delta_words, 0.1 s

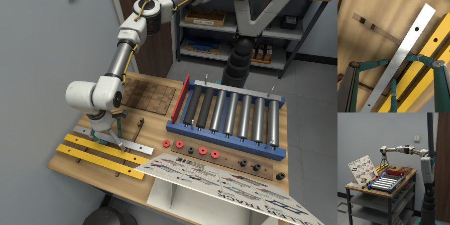R -264 661 325, 0 100 0, -32 0 -95, 66, tips 0 -25 199, 40 23 200, -40 23 199. Base. Camera 683, -6 82 57, 100 7 0

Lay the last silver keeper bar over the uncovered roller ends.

R left 1 down 1 tipaway 0 open 1t500500500i501501500m499500500 B500500500
